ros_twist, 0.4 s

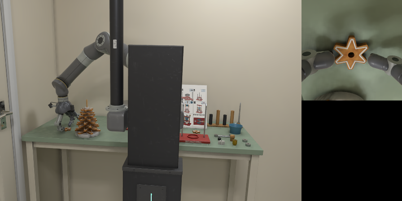R 401 586 14, 11 -2 -99, 98 -18 11, 48, tips 0 -37 158, 30 125 157, 0 34 160, -30 122 159. Base. Camera -1032 -82 491, 98 10 -19, 11 -99 2

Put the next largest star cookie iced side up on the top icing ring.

twist: {linear: {x: 0.000, y: 0.001, z: -0.012}, angular: {x: 0.00, y: 0.00, z: 0.00}}
gripper: {position: 0.048}
thumb: {thumb_x: 0.000, thumb_y: 0.000, thumb_z: 0.000}
index: {index_x: 0.000, index_y: 0.000, index_z: 0.000}
middle: {middle_x: 0.000, middle_y: 0.000, middle_z: 0.000}
ring: {ring_x: 0.000, ring_y: 0.000, ring_z: 0.000}
cmd_vel: {linear: {x: 0.000, y: 0.000}, angular: {z: 0.000}}
